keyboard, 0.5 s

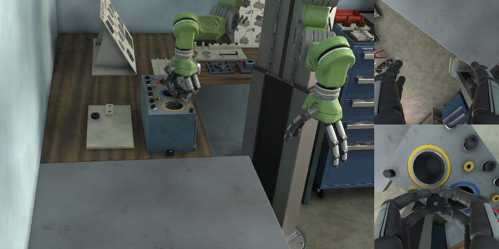R 30 856 1638, 0 100 0, -80 0 60, 10, tips 18 -15 130, 18 11 130, -18 10 131, -18 -12 131. L 369 726 1147, 0 100 0, -68 0 74, 126, tips 18 74 147, 18 -74 147, -18 -74 147, -18 74 147. Base. Camera 1017, 3 51 86, 100 -6 0

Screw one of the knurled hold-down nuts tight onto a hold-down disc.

R> d1 f1 e59 x10 thumb 0 6 -2 index 0 -7 -3 middle 0 -8 -4 ring 0 7 -3
